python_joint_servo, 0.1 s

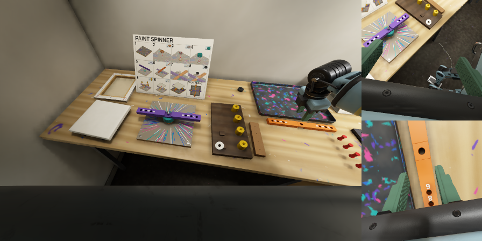R joints 102 63 -87 79 -111 92 114, 519 -552 79, -4 -33 -94, -99 13 0, 39. L joints 54 80 24 131 -44 82 -5, 284 267 425, 31 -75 -58, -92 -38 1, 110. Torso joints 450. Base. Head 0 53. Camera 163 0 505, 60 0 -80, 0 -100 0
right.servo_j([1.787, 1.102, -1.523, 1.371, -1.934, 1.598, 1.981])
right.gripper.move(0.039)
left.servo_j([0.942, 1.396, 0.419, 2.286, -0.767, 1.438, -0.095])
left.gripper.move(0.110)
torso.move(0.450)
base.move(0.000, 0.000, 0.000)
head.move(0.000, 0.924)

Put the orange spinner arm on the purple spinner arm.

right.servo_j([1.779, 1.099, -1.525, 1.356, -1.940, 1.595, 1.999])
